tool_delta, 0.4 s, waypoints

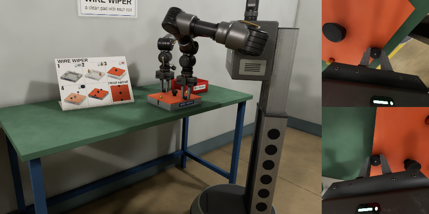R 33 416 1642, 0 100 0, 86 0 -51, 27. L 155 416 1488, 0 100 0, 86 0 -50, 27. Base. Camera 481, 1 31 95, 100 -2 0

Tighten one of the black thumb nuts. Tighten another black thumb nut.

R499501500501500484514 L499500500500500485514 B500500500
